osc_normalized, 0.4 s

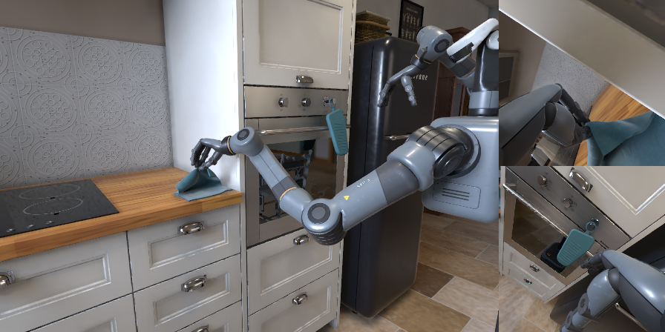R 343 -131 1216, 0 0 -100, 100 0 0, 96, tips 17 -13 122, 29 106 123, 6 107 125, -18 107 121. L 707 495 1014, 49 44 -75, -81 -10 -58, 0, tips 16 -31 124, 24 -48 124, 6 -44 123, -13 -47 121. Camera -194 946 1201, 79 -58 -19, -60 -80 -1

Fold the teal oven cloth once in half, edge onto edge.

[0.000, 0.000, 0.000, 0.000, 0.000, 0.000, -1.00, 0.000, 0.000, 0.000, 0.000, 0.000, 0.000, 0.000, 0.000, 0.000, 0.000, 0.000, 0.000, -0.030, -0.008, 0.031, 0.155, 0.007, 0.144, 1.00, 0.000, 0.000, 0.000, 0.000, 0.000, 0.000, 0.000, 0.000, 0.000, 0.000, 0.000, 0.000]
